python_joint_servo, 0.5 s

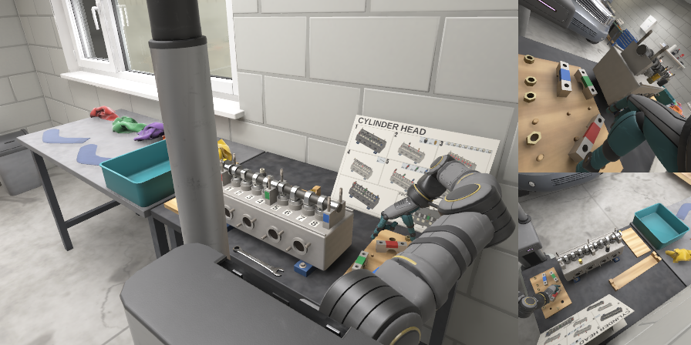R joints -162 -75 -122 55 -21 81 -102, 526 147 840, -1 0 -100, -53 85 1, 61, tips 12 -11 103, 13 89 104, 6 37 62. Torso joints 523. Base. Camera -277 -133 1433, 66 61 -44, 66 -75 -5
arm.servo_j([-2.823, -1.312, -2.129, 0.956, -0.360, 1.406, -1.788])
arm.gripper.move(0.061)
arm.move_thumb(0.012, -0.011, 0.103)
arm.move_index(0.013, 0.089, 0.104)
arm.move_middle(0.006, 0.037, 0.062)
torso.move(0.523)
base.move(0.000, 0.000, 0.000)

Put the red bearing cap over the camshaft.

arm.servo_j([-2.830, -1.361, -2.141, 0.947, -0.383, 1.374, -1.809])
arm.move_thumb(0.013, -0.010, 0.103)
arm.move_middle(0.006, 0.036, 0.063)
